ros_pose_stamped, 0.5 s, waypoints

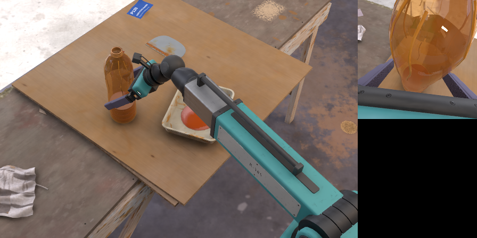R 851 -76 146, 68 24 -69, 33 -94 0, 128. Camera 7 641 1343, 40 -49 -77, -76 -65 2
pose: {position: {x: 0.8515, y: -0.0756, z: 0.1455}, orientation: {x: -0.906, y: -0.155, z: -0.388, w: 0.065}}
gripper: {position: 0.1280}

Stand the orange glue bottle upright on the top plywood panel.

pose: {position: {x: 0.8158, y: -0.0876, z: 0.1575}, orientation: {x: -0.906, y: -0.155, z: -0.388, w: 0.066}}
